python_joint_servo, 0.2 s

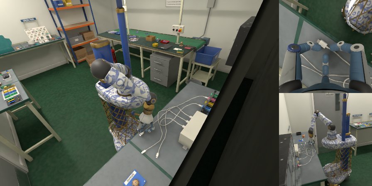R joints 64 54 59 136 88 -62 156, 365 -146 21, 0 -33 -94, 1 94 -33, 25, tips 0 -21 133, 18 10 132, -18 10 132. Torso joints 522. Base. Camera 724 -497 759, -56 54 -63, 73 68 -7
arm.servo_j([1.114, 0.944, 1.033, 2.375, 1.527, -1.081, 2.716])
arm.gripper.move(0.025)
arm.move_thumb(0.000, -0.021, 0.133)
arm.move_index(0.018, 0.010, 0.132)
arm.move_middle(-0.018, 0.010, 0.132)
torso.move(0.522)
base.move(0.000, 0.000, 0.000)

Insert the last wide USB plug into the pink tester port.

arm.servo_j([1.107, 0.954, 1.019, 2.376, 1.506, -1.082, 2.735])
arm.gripper.move(0.026)
arm.move_index(0.018, 0.011, 0.133)
arm.move_middle(-0.018, 0.010, 0.133)
